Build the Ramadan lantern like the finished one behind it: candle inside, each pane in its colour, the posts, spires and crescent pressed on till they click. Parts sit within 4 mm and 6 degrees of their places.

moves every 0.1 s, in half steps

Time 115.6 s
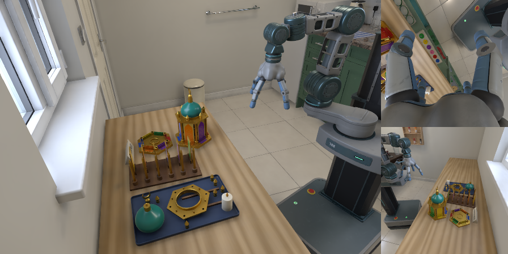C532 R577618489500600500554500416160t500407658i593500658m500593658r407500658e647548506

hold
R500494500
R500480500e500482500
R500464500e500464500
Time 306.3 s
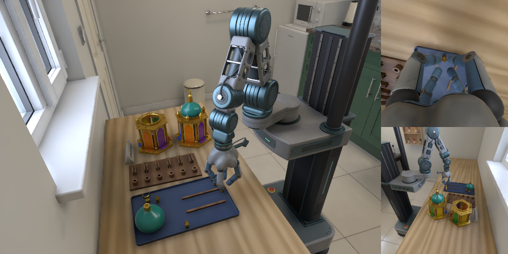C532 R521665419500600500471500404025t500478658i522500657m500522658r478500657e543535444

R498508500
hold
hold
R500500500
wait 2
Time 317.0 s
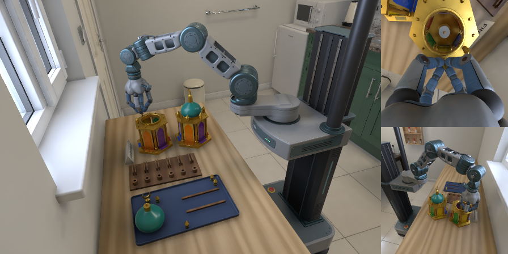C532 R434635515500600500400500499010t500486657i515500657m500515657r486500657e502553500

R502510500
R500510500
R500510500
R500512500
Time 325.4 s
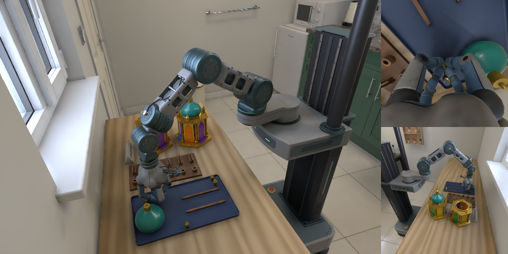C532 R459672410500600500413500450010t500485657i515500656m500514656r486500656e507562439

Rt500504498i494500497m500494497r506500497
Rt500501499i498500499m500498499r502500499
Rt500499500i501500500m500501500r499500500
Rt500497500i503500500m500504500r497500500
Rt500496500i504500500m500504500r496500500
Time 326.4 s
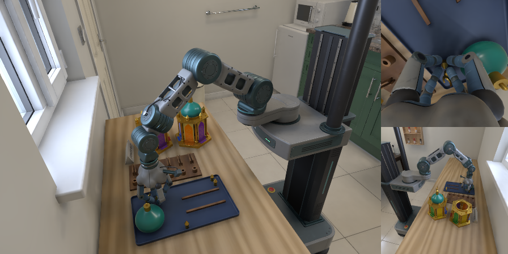C532 R459673410500600500413500450022t500479657i520500657m500520657r480500657e507562439

Rt500504500i496500500m500497501r504500500
Rt500505500i496500500m500497501
R500500500t500505500r505500500
Rt500505500i496500500m500495500r505500500
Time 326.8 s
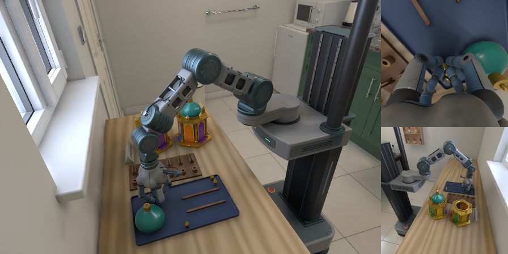C532 R459673410500600500413500450015t500483658i517500657m500518658r483500657e507562439

Rt500505500i496500500m500495500r504500500
Rt500501500i501500500m500495500r499500500
Rt500504498i494500497m500494497r506500497
Rt500508495i487500493m500487492r513500493
Rt500513493i481500490m500482489r519500490
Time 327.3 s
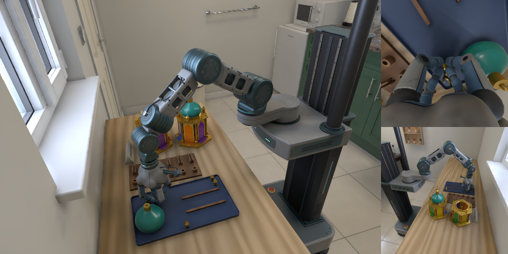C532 R459673410500600500413500450012t500485658i516500657m500515658r485500657e507562439

Rt500512493i483500490
hold
Rt500511494i484500491
hold
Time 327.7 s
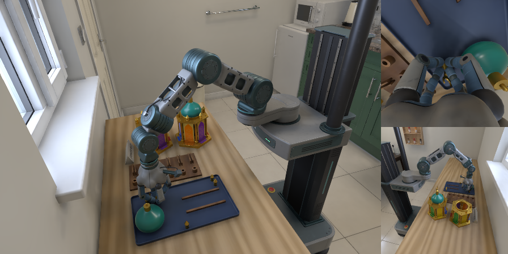C532 R459673410500600500413500450010t500486657i515500657m500515657r486500657e507562439

R500498500
R500488500
R500474500
R500454502
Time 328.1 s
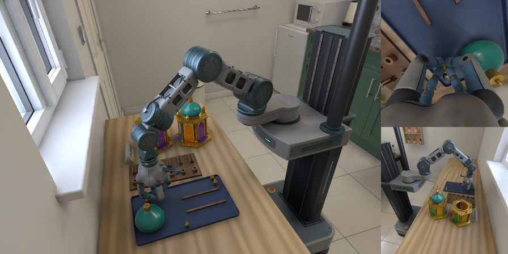C532 R459669410500600500413500450010t500486657i515500657m500515657r486500657e507560440

R498440508
R493436532
R489440558
R482448580
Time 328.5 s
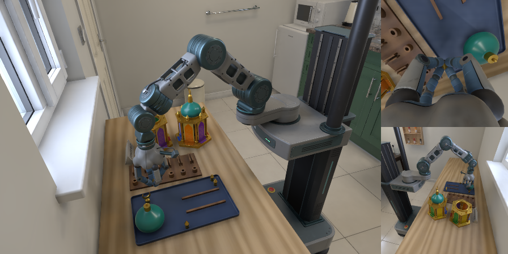C532 R457656419500600500413500450010t500486657i515500657m500515657r486500657e511553446

R478456592
R478462598
R478462598
R480460596
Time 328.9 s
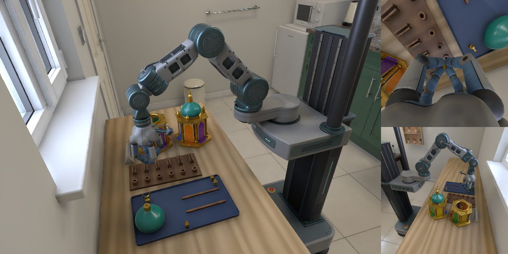C532 R452648439500600499413500450010t500486657i515500657m500515657r486500657e512547459

R480462596
R478462598
R478462598
R478460598502498500500
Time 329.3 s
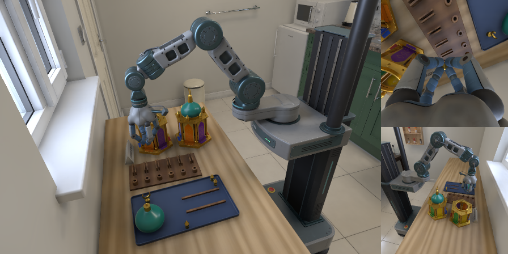C532 R448639460500600500414500450010t500486657i515500657m500515657r486500657e512544471

R478460598
R478462598
R480466596
R480478588
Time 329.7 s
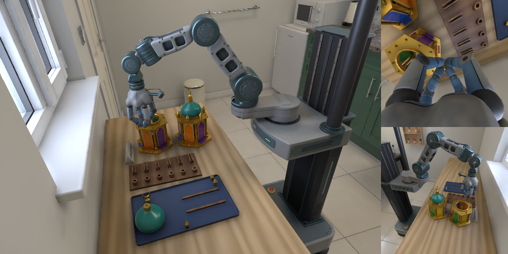C532 R443631480500600500414500449010t500486657i515500657m500515657r486500657e512544481

R483494572
R489512544
R496522520
R500520504
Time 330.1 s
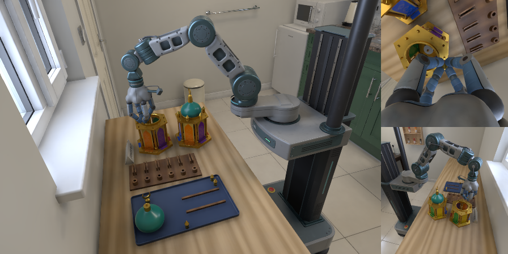C532 R441634489500600500414500449010t500486657i515500657m500515657r486500657e509546487

R500512500
hold
hold
R500500500
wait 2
R502502500
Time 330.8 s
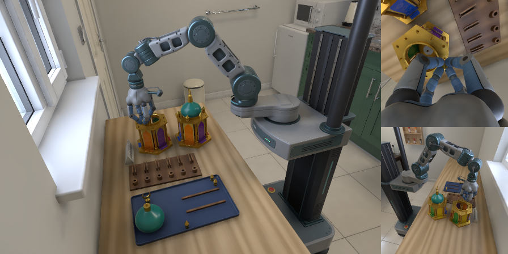C532 R441635489500600500414500449010t500486657i515500657m500515657r486500657e509546487

R504504498
R504506498
R502510500
R502512500
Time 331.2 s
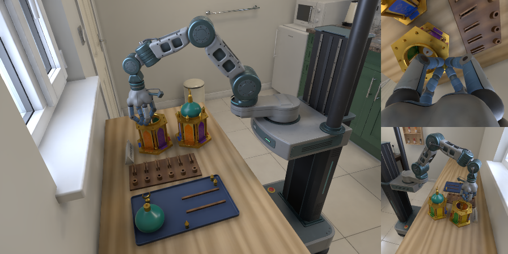C532 R441637489500600500414500449010t500486657i515500657m500515657r486500657e509546487

R500512500
R500510500
R500510500
R500510500
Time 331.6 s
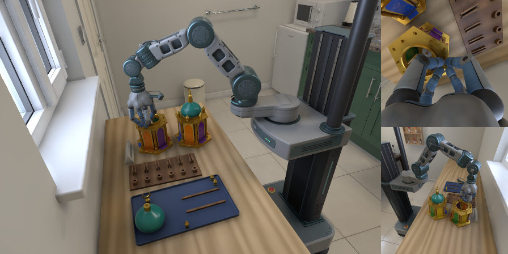C532 R441639489500600500414500449010t500486657i515500657m500515657r486500657e508546487

R500510500
R502512500
R502516500
R500520500
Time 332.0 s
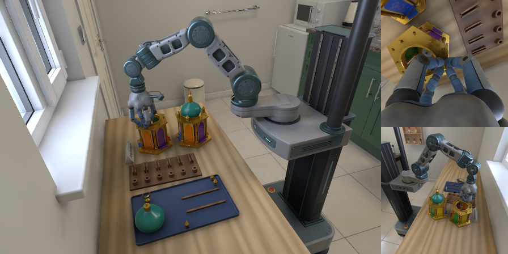C532 R441639489499600500414500449010t500486657i515500656m500515657r486500657e508546486

R500524500
R502526500
R502530500
R496502500500500500500
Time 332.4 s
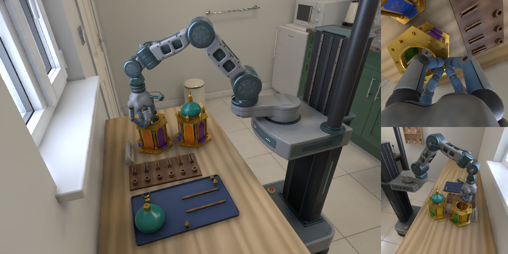C532 R441640489499600501414500449010t500486656i515500656m500515657r486500656e508547486

R498502500498500498500
hold
R502504500500500500500
hold
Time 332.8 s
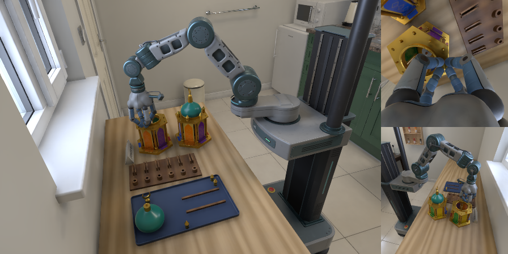C532 R441639489499600500414500449010t500486656i515500656m500515657r486500657e508547487

hold
R500500500
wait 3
Ri485500492m500484491r516500491
Rt500505497i493500496m500492496r508500496
Rt500499500i501500500m500501500r499500500
Rt500497500i502500500m500502500r497500500
Rt500496500i504500500m500504500r495500500
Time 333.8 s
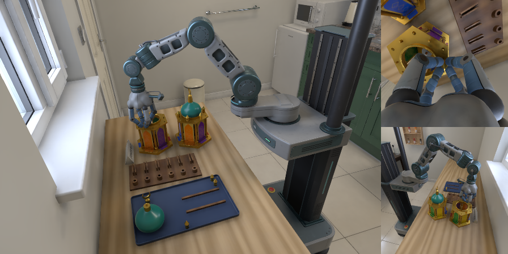C532 R441639488500600500414500449014t500484656i517500657m500516657r484500657e508546487

Rt500496500i504500500m500504500
Ri503500500
Rt500497501i501500500m500502500r497500501
Rt500497501r497500501
